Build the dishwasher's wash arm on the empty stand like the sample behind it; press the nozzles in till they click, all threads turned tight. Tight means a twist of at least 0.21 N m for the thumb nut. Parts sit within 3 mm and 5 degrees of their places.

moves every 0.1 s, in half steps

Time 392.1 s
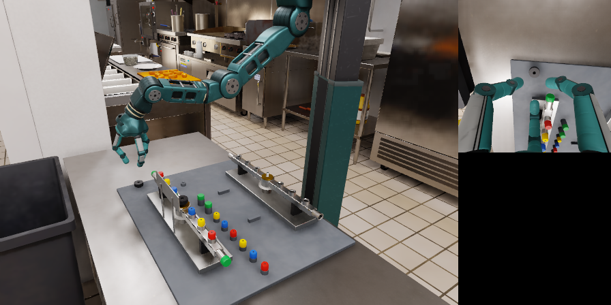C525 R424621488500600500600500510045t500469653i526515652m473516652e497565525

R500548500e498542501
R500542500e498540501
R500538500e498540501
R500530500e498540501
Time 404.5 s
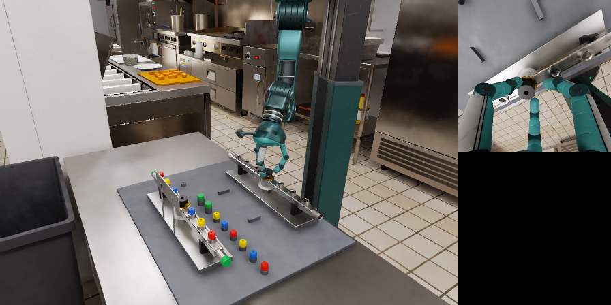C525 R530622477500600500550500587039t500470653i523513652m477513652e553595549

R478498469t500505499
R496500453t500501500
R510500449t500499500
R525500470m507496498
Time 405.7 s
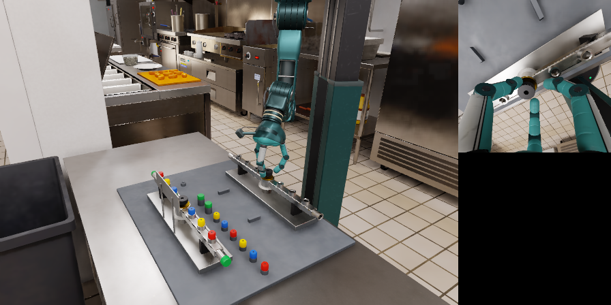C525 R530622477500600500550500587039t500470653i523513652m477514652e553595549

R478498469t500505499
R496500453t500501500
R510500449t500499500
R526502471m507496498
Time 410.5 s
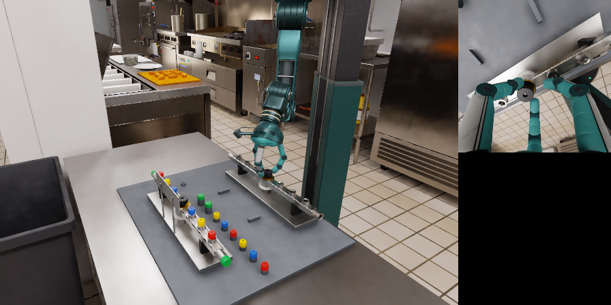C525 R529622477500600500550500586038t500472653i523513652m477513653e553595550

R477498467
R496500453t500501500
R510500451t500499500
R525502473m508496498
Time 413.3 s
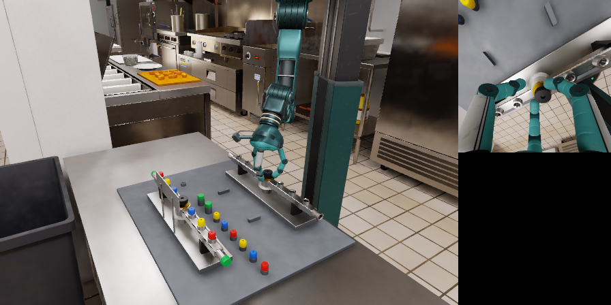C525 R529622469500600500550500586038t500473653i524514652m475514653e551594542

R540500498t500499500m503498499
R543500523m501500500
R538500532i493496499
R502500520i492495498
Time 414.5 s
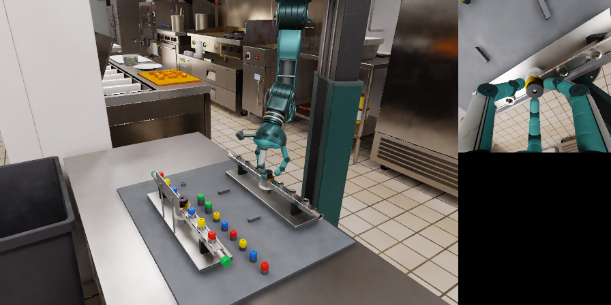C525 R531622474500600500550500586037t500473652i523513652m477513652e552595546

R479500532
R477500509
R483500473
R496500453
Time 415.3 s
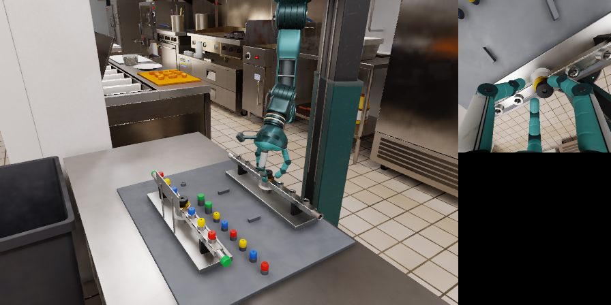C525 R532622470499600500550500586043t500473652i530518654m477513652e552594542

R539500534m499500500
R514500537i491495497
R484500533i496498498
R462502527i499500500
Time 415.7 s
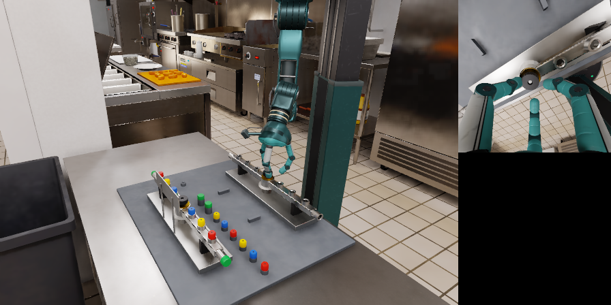C525 R534622476500600499550501587041t500467654i522513652m476514652e554595549

R449504519t500505499i501501501
R457502498t500508498
R476498470
R496500453t500501500
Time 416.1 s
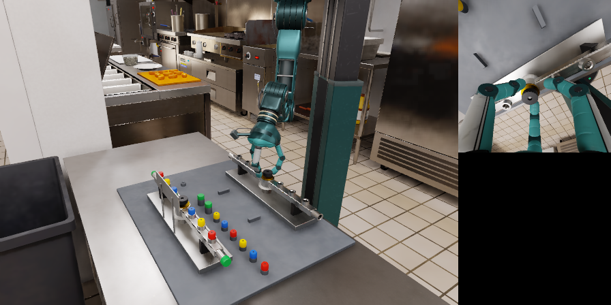C525 R527622474501600500550499587042t500474652i524514653m470517654e552595546

R510500451t500499500m506497499
R517502486m508495498
R521502522m504498499
R515500528m501500500
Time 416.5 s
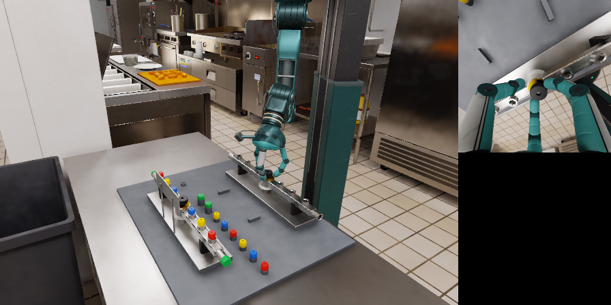C525 R531623473500600500550500586037t500473652i524514653m477513652e552594545

hold
hold
hold
hold
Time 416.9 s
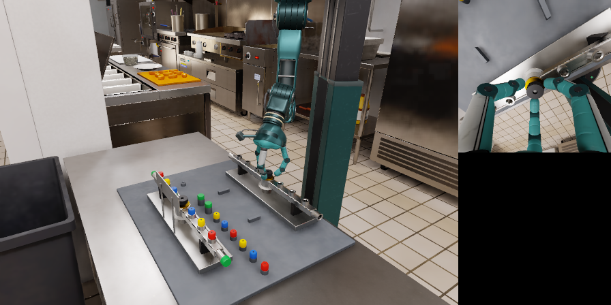C525 R531623473500600500550500586038t500473652i524514653m477513653e552595546

hold
hold
R501498502
hold
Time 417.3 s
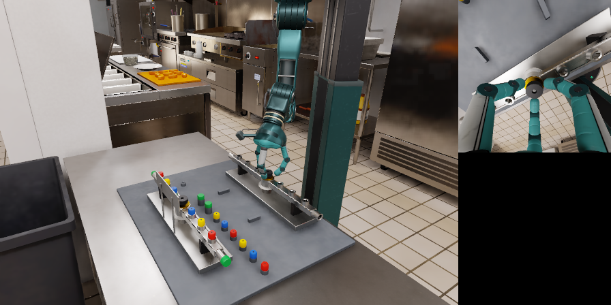C525 R531622473500600500550500586038t500473652i524514653m477513653e552595546

hold
hold
Rt500502500i497498500m503498500
Rt500508500i492496500m508496500
Rt500504500i498499499m502499499
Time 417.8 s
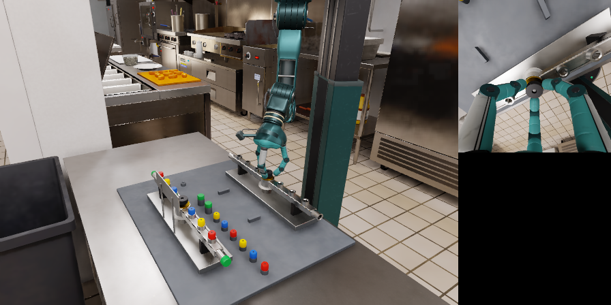C525 R531622473500600500550500586031t500476652i521512653m480512653e553595546

Rt500508497i489493495m511494495
Rt500517492i478487487m522488487
Rt500520490i474485484m525485484
Rm524486485
Rt500522488i472484481m527485482
Rt500524486i470482478m529483479
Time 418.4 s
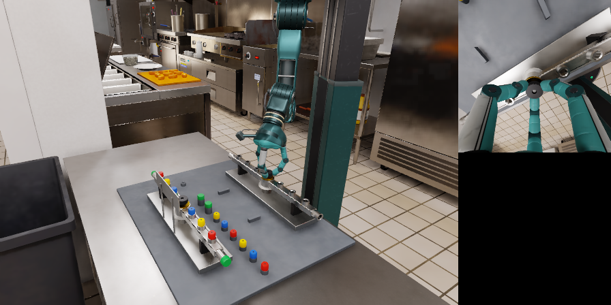C525 R531623473500600500551500586023t500479651i517510651m484509651e553595546

Rt500527484i467481474m532481475
hold
Ri467481475
hold
hold
R500496500
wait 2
R500496500500512500500
R500496500500524500500
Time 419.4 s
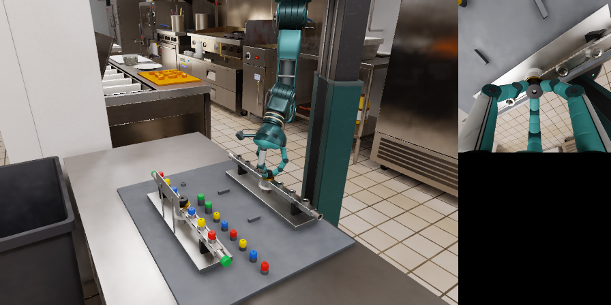C525 R531623473500600500556500583022t500480651i517510651m484509651e553595546

R500496500500526500500t500524486i470482478m530483478
R500496500498526501500t500525486i469482477m531482477
R500496500498528501500t500526485i467481475m532481475
R500496500500528500500
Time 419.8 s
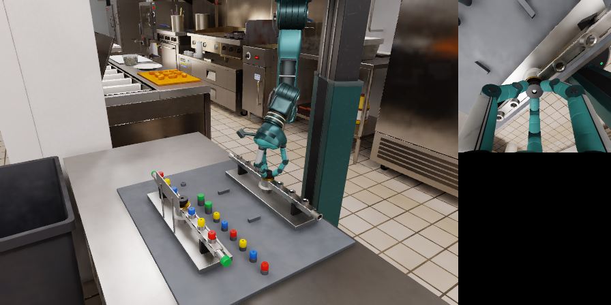C525 R531623473500600500571500570022t500480651i517510651m484509651e553594544

R500496500500528500500
R500496500500528500500
R500496500500528500500
R500496500500528500500
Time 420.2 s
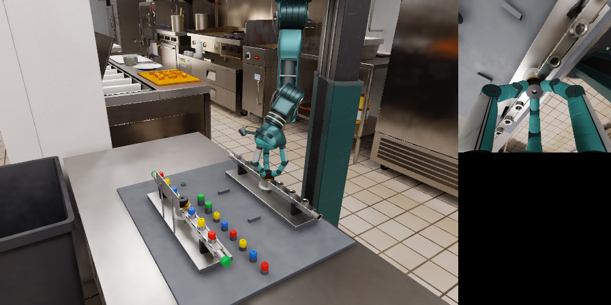C525 R531623473500600500584500554022t500480651i517510651m484509651e553594542

R500496500500522500500
R500496500500514500500
R500496500500510500500
R500496500500510500500
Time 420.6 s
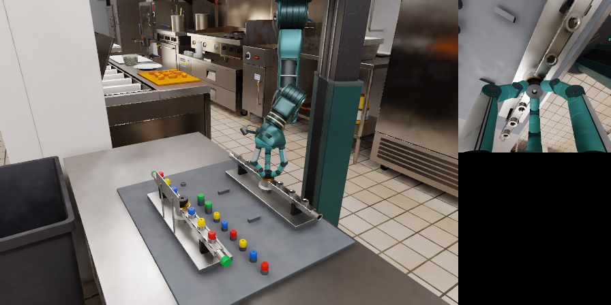C525 R531623473500600500589500546022t500480651i517510651m484509651e554593541

R500496500500512500500
R500496500500512500500
R501496502500510500500
R501496502500510500500
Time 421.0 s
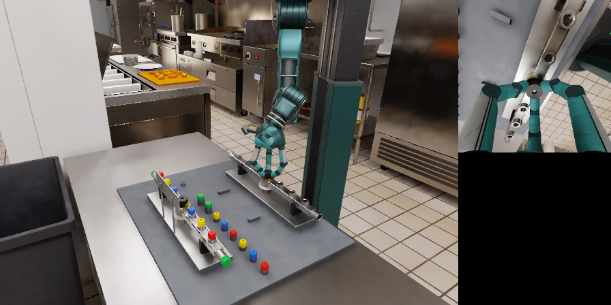C525 R531623473500600500592500539022t500480651i517510651m484509651e554593540

R500496500500512500500
R500496500500512500500
R501496502500512500500
R501496502500512500500
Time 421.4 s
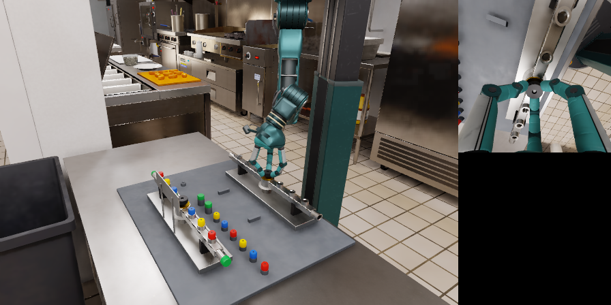C525 R531623473500600500595500532022t500480651i517510651m484509651e554593539

R500496500500518500500
R500496500500526500500
R501496502500522500500
R500496500500516500500
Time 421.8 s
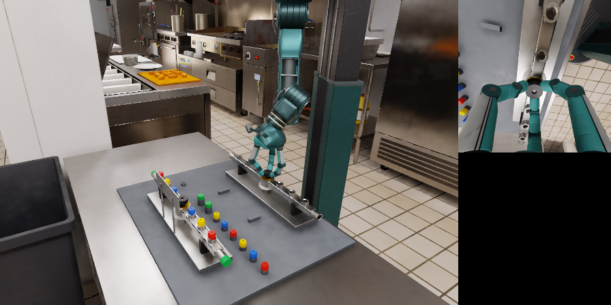C525 R531623473500600500598500520022t500480651i517510651m484509651e554592537

R500496500500512500500
R501496502500512500500
R501496502500512500500
R500496500500512500500
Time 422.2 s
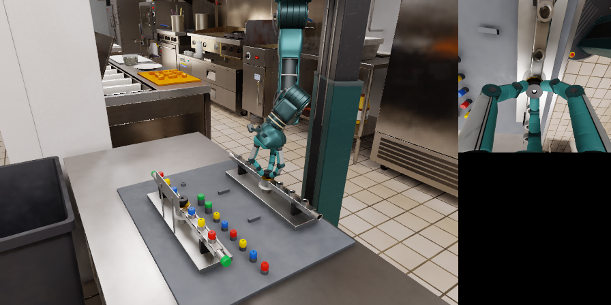C525 R531623473500600500599500513022t500480651i517510651m484509651e554592536

R500496500500512500500
R501496502500512500500
R500500500500498500500
Ri468480476
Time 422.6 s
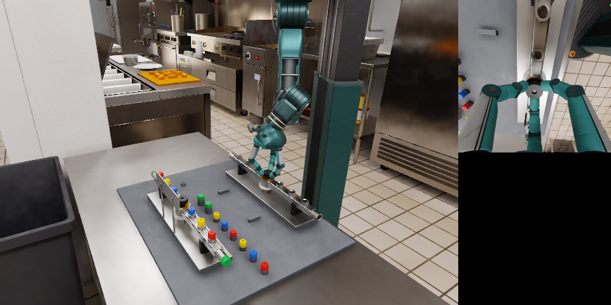C525 R531623473500600500599500512022t500480651i517510651m484509651e554592535

hold
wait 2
Rt500522488i473484482m527484481
Rt500509496i489493494m511493494
Rt500499500i500500501m500500501
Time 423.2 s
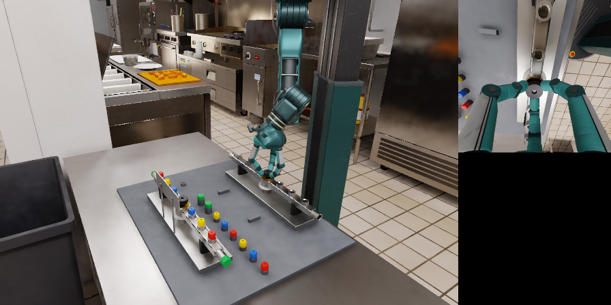C525 R531623473500600500599500512023t500479651i517510651m484509651e554592535

Rt500499500i501500500m499500500
Rt500499500i501501500m499501500
Rt500498499i501501499m499501499
Rt500497499i502501499m498501499
Rt500497500m498501500
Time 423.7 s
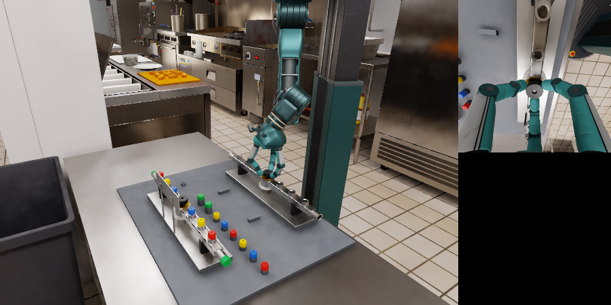C525 R531623473500600500599500511029t500476651i520512651m481511651e554592535

Rt500499500i502501500m498501500
Rt500499501i503502501m496502501
Rt500498501
Rm497502501
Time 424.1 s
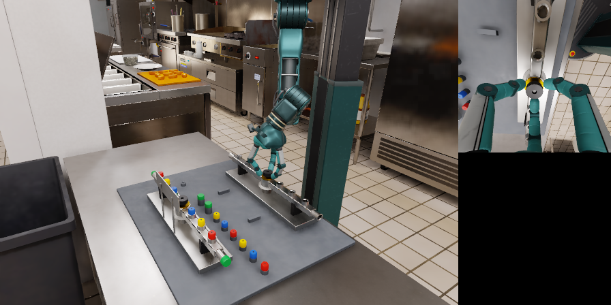C525 R531623473500600500599500511037t500473652i523513652m477513652e554592535

Rt500498501
Ri501501501
hold
hold
hold
R500502500
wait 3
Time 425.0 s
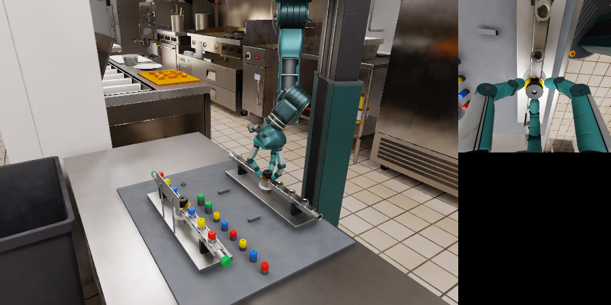C525 R531623473500600500599500511039t500472652i525514653m476514652e554592535

R501498502500470500500
R501498502500438500500
R498500501500428500500
R498500501500428500500
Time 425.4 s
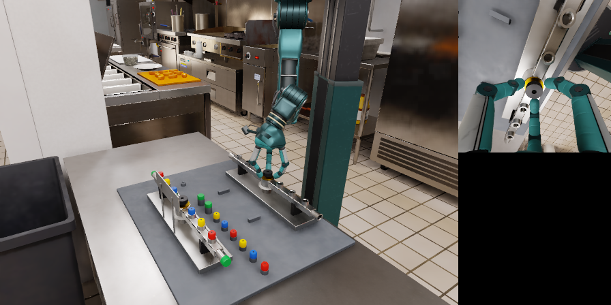C525 R531623473500600501589499546039t500472652i525514653m476514652e554593540

R500498500498428501500
R500498500498432501500
R498500501500458500500
hold
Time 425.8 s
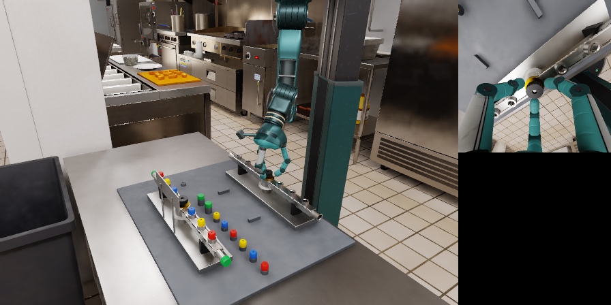C525 R531623473500600500560500580039t500472652i525514653m476514652e553595545

R500500500
hold
Rt500503500i497498499m502499500
Rt500508500i492495499m506496500
Rt500507500i495497499m505497500
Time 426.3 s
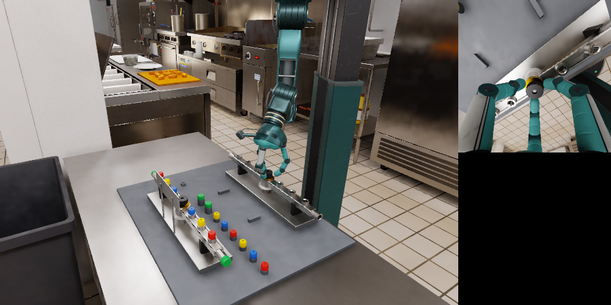C525 R531623473500600500559500581036t500473652i523513653m477513652e553595545

Rt500508497i489494496m510494496
Rt500517491i478487487m521488487
Rt500525485i468481477m530482478
Rt500520490i474485484m524486485
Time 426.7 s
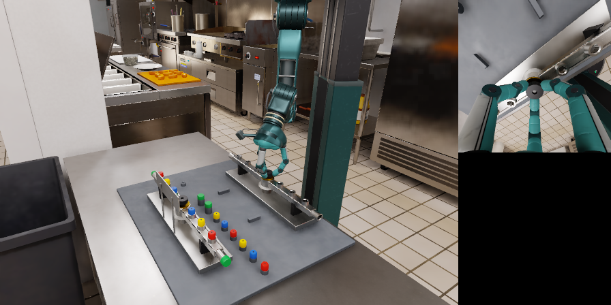C525 R531623473500600500559500580023t500480651i518510651m484510650e553595545

Rt500521489i473484482m525486484
Rt500524487i469482478m528484481
Rt500526484i466480474m531482477
Rt500528484i465480473m532482476
hold
R498498501500508500500
R498498501500518500500
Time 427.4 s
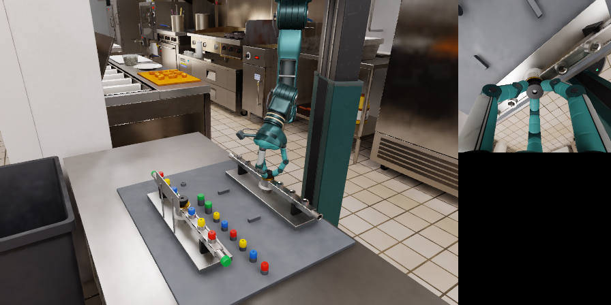C525 R531623473500600500562500579023t500480651i518510651m484509650e553595545

R498498501500522500500
R500498500500522500500t500525486i468481476m529483479
R500498500500524500500t500520489i473484482m524486484
R500498500500524500500t500523487i470482478m527484481
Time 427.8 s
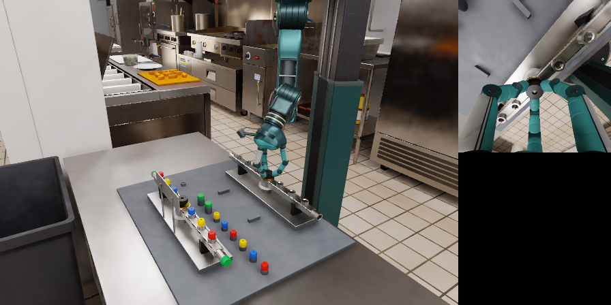C525 R531623473500600500575500566022t500480651i517510651m484509651e553594543

R500498500500524500500t500526485i467480475m531482478
R500498500500524500500t500527484i466480473m532482476
R500498500500518500500i466480473
R500498500500512500500i466480473
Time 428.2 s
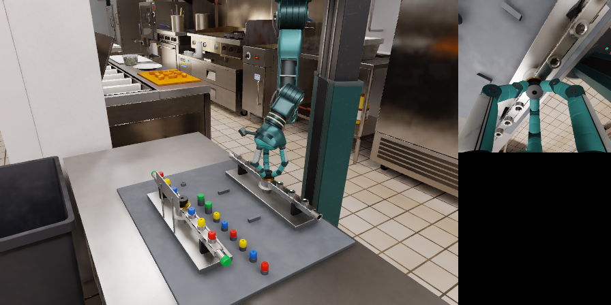C525 R531623473500600501583500556022t500480651i517510651m484509651e553594542

R500498500500510500500
R500498500500512500500
R500498500500512500500
R500498500500510500500
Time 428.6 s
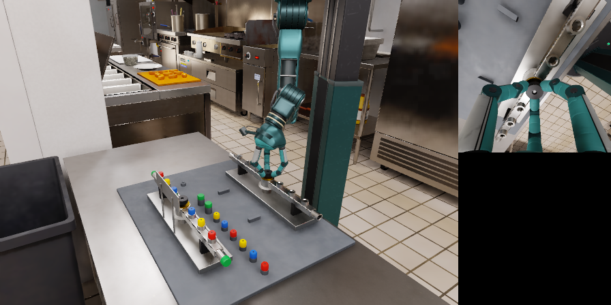C525 R531623473500600500586500551022t500480651i517510651m484509651e553594541

R500498500500510500500
R500498500500512500500
R500498500500512500500
R500498500500512500500
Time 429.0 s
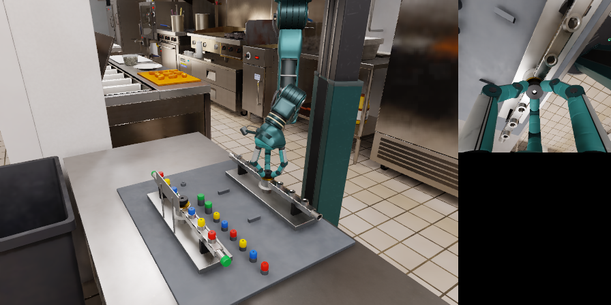C525 R531623473500600501589500545022t500480651i517510651m484509651e554593540

R500500500500500500500
hold
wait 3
Rt500525485i468480474m531482477
Rt500513494i483489490m516491491
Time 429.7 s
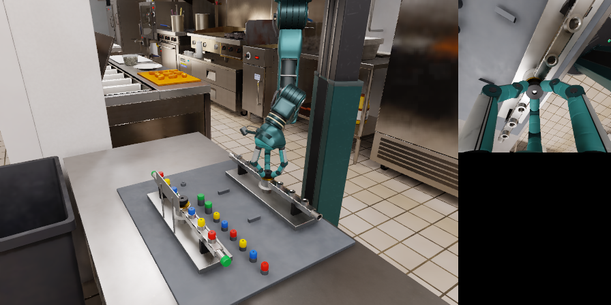C525 R531623473500600500588500547022t500480651i517510651m484509651e554593540

Rt500499500i499500500m501500500
Ri501500500m499500500
Rt500499500i501501500m499501500
Rt500499500i501501500
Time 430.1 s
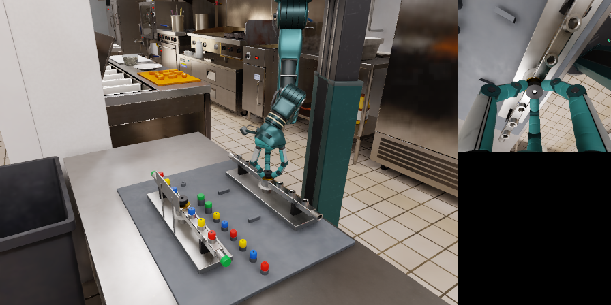C525 R531623473500600500589500547027t500478651i519511652m481511651e554593540

hold
hold
R500476500t500501499i499499499
R495452503500502500500
R471448518500512500500t500501500
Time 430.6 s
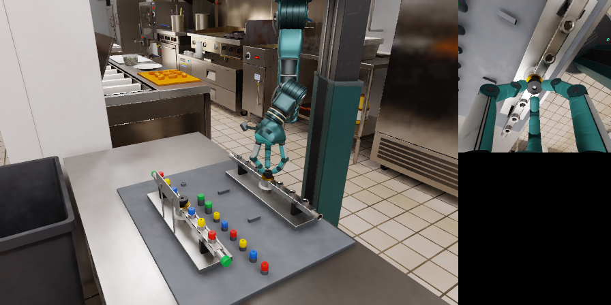C525 R531619473500600500589500546027t500478651i519511651m481511651e553593538

R445458537500522500500t500499501i502501501m498501501
R428470547500528500500t500498501
R421480551500530500500t500498501i502501501m497501501
R419486552500532500500t500498501i502501501
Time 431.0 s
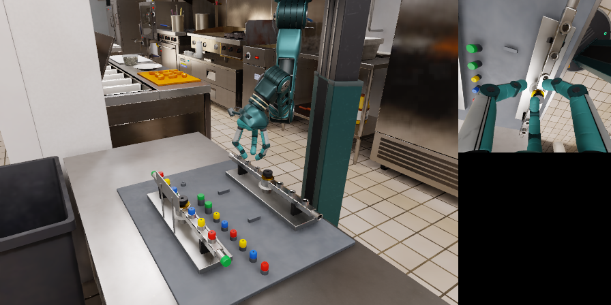C525 R519611481500600500595500530030t500477652i520512652m480512652e549592538

R421486551501532502500
R421486551503532500500
R421486551501530502500
R425488550501528502500
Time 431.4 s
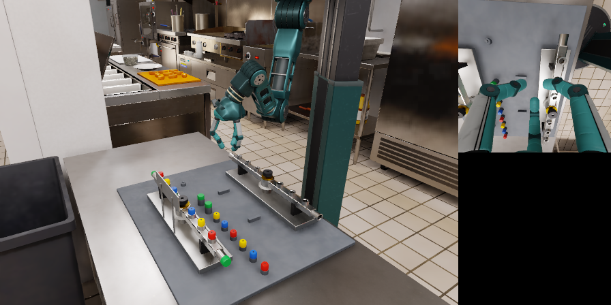C525 R501608493501600500600499506033t500475652i522512653m479512652e542592539

R434488545501528502500
R452490532500520500500
R469494519500512500500
R486498508501506502500
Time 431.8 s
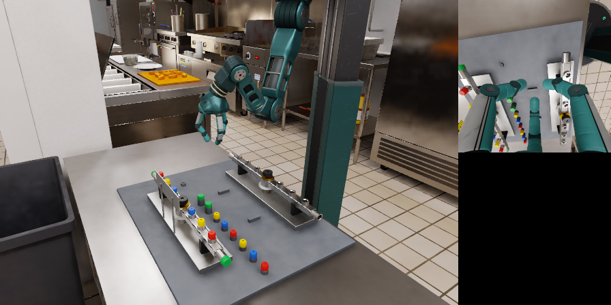C525 R488606501501600500599499489033t500475652i522513653m479512652e536591539

hold
hold
hold
hold
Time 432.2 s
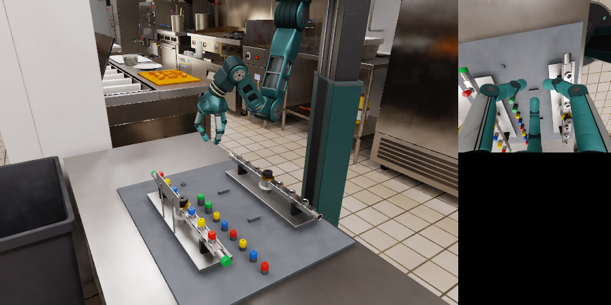C525 R487605502500600500599500487033t500475652i522513653m479512652e536591538

B500500495
B500500482
R500500503 B500500463
B500500449
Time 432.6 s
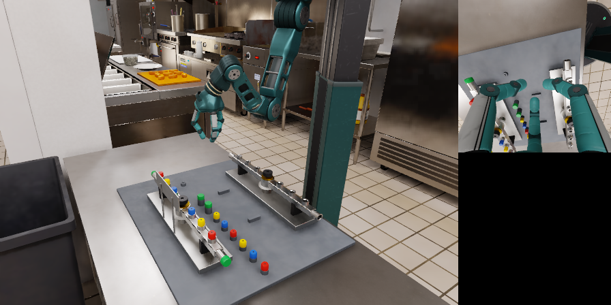C525 R483606509500600500598500480033t500475652i522513653m479512652e535591541

B500500443
B500500446
B500500456
B500500473
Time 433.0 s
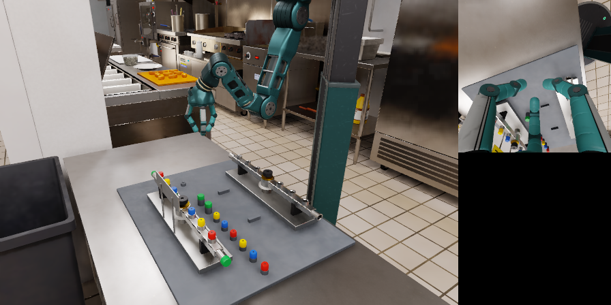C525 R476606524500600500594500465033t500475652i522513653m479512652e532591548

hold
R500500497 B500500499
B500500500
B500500497
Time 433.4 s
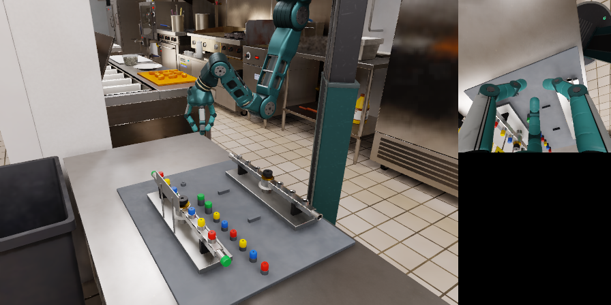C525 R475606524500600500593500464033t500475652i522513653m479512652e532591548

B500500495
B500500492
B500500491
B500500490
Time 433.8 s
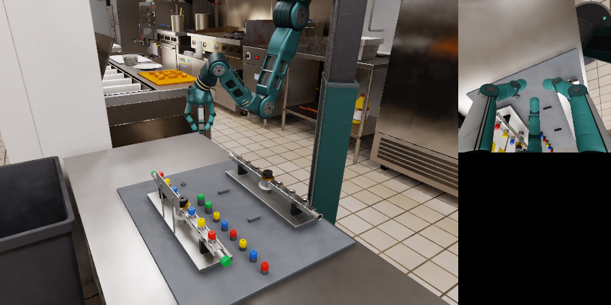C525 R474606527500600500593500462033t500475652i522513653m479512652e531591549

B500500489
B500500487
B500500486
B500500486
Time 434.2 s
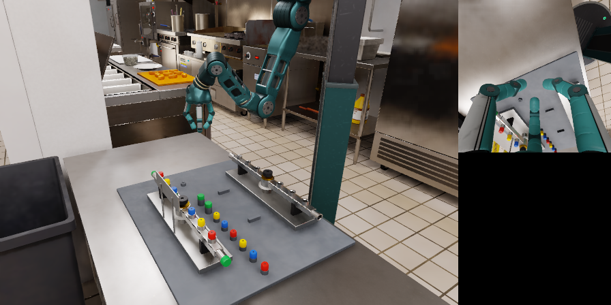C525 R473606530500600500591500459033t500475652i522513653m479512652e531591551

B500500485
B500500484
B500500484
B500500484
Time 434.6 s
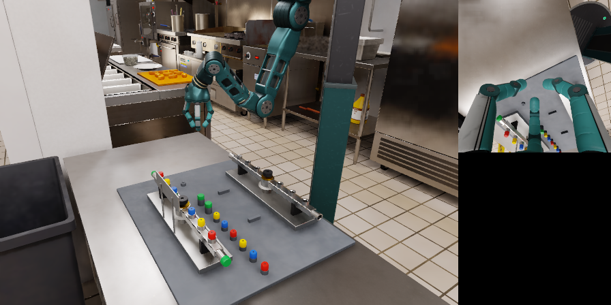C525 R471606536500600500589500454033t500475652i522513653m479512652e530591553

B500500483
B500500482
B500500482
B500500483
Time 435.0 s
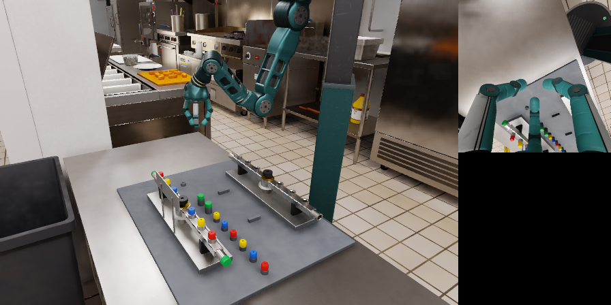C525 R470606541500600500587500450033t500475652i522513653m479512652e530591556

B500500483
B500500483
B500500483
B500500484
